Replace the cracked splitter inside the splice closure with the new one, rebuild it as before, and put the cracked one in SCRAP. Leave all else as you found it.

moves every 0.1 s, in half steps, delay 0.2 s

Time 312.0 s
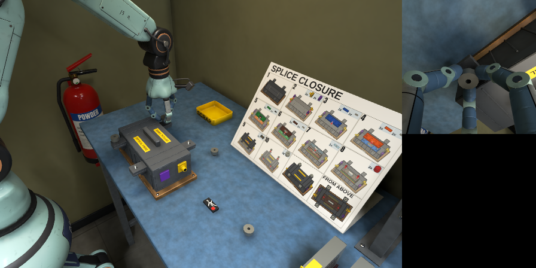C537 R467614427500600500444500417019t500482646i514509646m485509646e416500379

R499492502500492500500t500501500i499500500m501500500
R500492500500452500500t500498500i502501500m498501500
R500494500500412500500t500497499i502501499m498501499
R500498500502394501500
R499500502502390501500m499501500
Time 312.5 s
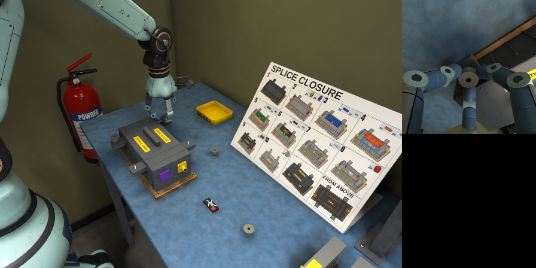C537 R467613427500600500457500410022t500480646i516511647m484510646e416500378

R500500500500390500500t500501500
R500500500500388500500
R500500500502390501500
R500500500502388501500
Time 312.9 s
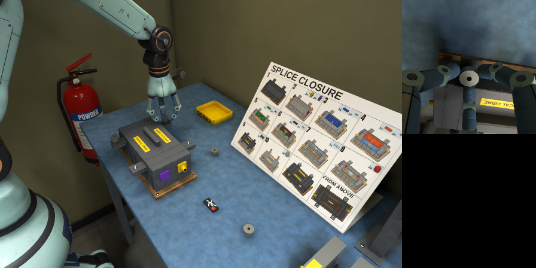C537 R467613427500600500537500407026t500478645i517511646m482511646e416500378

R500500500501392498500
R500500500501392498500
R500500500500388500500
R500500500500388500500
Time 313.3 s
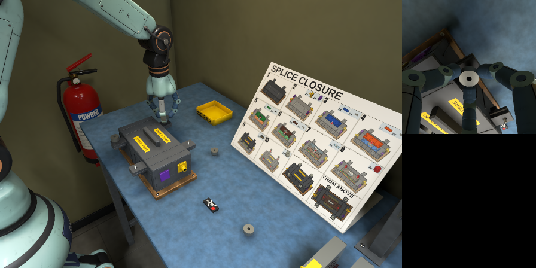C537 R467613427500600500594500465025t500479646i517511646m482511646e416500378

R500500500502392501500t500499500i501500500m499500500
R500500500500388500500
R500500500500388500500i502500500
R500500500500388500500t500499501i502501501
